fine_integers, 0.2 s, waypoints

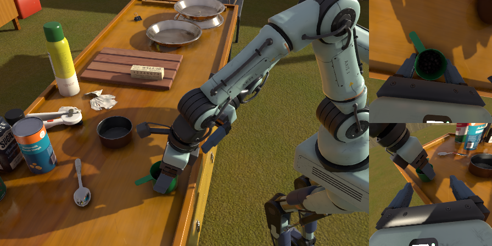R 151 513 977, -10 93 -34, 99 10 0, 94. L 118 621 937, 25 23 -94, 68 -73 0, 68. Camera -310 893 1531, 60 -47 -65, -61 -79 0
15088,51252,97651,-13695,-15223,-9627,9400,11830,62142,93703,-27665,-10897,-4919,6840

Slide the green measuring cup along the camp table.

15085,51249,97654,-13695,-15222,-9628,9400,12533,60870,93604,-27690,-10897,-4913,6546
